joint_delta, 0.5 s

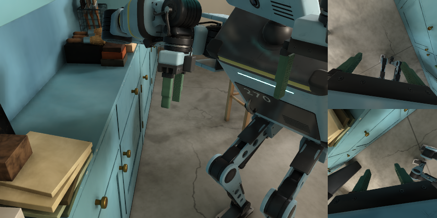R joints 143 36 -70 124 98 -99 154, 461 -107 302, 24 13 -96, -87 -42 -27, 67. L joints 166 42 -81 99 122 -116 66, 469 217 434, 0 0 -100, 0 -100 0, 110. Torso joints 150. Camera 886 331 645, -58 -63 -52, -74 67 1

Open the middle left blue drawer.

R464424335444287471400496 L501499501498501499500500 T499
